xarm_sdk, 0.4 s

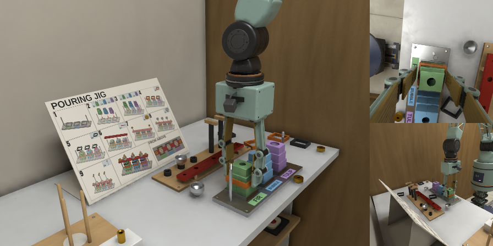R 703 98 74, 0 -1 -100, 100 0 0, 73. Camera 323 697 456, 66 -68 -32, -72 -69 -3
arm.set_servo_cartesian([702.8, 98.1, 74.5, -179.9, 0.4, 89.8])
arm.set_gripper_position(354)

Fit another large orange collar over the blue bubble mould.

arm.set_servo_cartesian([709.4, 83.6, 159.4, -179.7, 0.2, 89.3])
arm.set_gripper_position(330)
